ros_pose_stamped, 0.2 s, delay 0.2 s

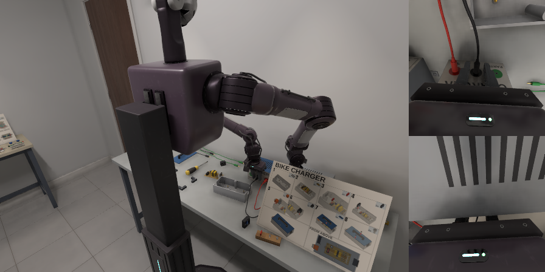R 493 -251 829, 5 0 -100, 0 -100 0, 29. L 499 -40 831, 24 0 -97, 1 100 1, 29. Base. Camera -436 -582 1586, 65 64 -41, 67 -74 -9
right_pose: {position: {x: 0.4929, y: -0.2507, z: 0.8291}, orientation: {x: 1.000, y: -0.002, z: 0.026, w: 0.001}}
right_gripper: {position: 0.0285}
left_pose: {position: {x: 0.4992, y: -0.0401, z: 0.8313}, orientation: {x: 0.005, y: 0.993, z: 0.002, w: 0.122}}
left_gripper: {position: 0.0285}
base: {forward: 0.0000, left: 0.0000, turn_left: 0.000}

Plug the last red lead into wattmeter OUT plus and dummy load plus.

right_pose: {position: {x: 0.4946, y: -0.2516, z: 0.9002}, orientation: {x: 1.000, y: -0.002, z: 0.026, w: 0.001}}
left_pose: {position: {x: 0.4937, y: -0.0332, z: 0.8914}, orientation: {x: 0.053, y: 0.991, z: 0.006, w: 0.127}}
